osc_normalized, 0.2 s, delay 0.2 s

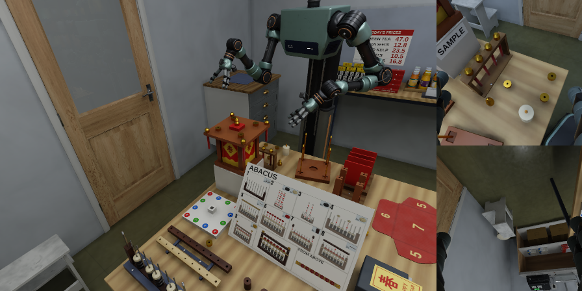R 542 -239 378, 56 0 -83, 0 100 0, 126, tips 0 -75 146, 12 74 147, -12 74 147. L 370 177 228, 62 -45 -64, -69 -70 -18, 126, tips 0 75 146, 12 -74 147, -12 -74 147. Base. Camera 1302 937 795, -45 -73 -52, -82 56 -8

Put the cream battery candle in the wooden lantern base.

[0.000, 0.000, 0.000, 0.000, 0.000, 0.000, -1.00, 0.000, 0.000, 0.000, 0.000, 0.000, 0.000, 0.000, 0.000, 0.000, -0.004, -0.031, -0.242, 0.151, 0.213, -0.146, -0.55, 0.000, -0.027, 0.002, 0.000, 0.048, 0.002, 0.000, 0.048, 0.002, 0.000, 0.000, 0.000]
